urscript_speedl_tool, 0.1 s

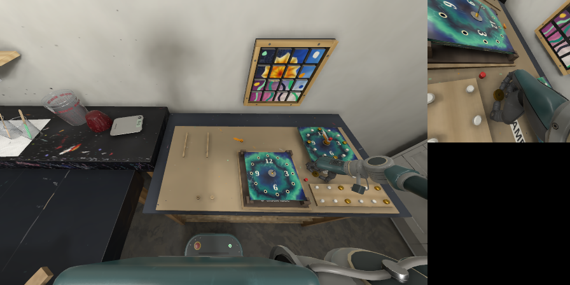R 473 634 272, 1 100 1, -70 0 72, 16, tips 17 24 106, 17 67 106, 6 43 68, -10 41 61, -21 40 55. Base. Head 0 54. Camera 1441, 0 81 59, 100 0 0

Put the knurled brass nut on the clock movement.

speedl(in_tool([0.000, 0.000, 0.000, 0.00, 0.00, 0.00]), a=5)
rq_move(255)
set_thumb([0.010, 0.014, -0.002])
set_index([0.010, -0.010, -0.001])
set_middle([0.000, -0.010, -0.012])
set_ring([-0.004, 0.004, -0.012])
set_little([0.000, 0.000, 0.000])
set_base([0.000, 0.000, 0.00])
set_head([0.00, 0.00])
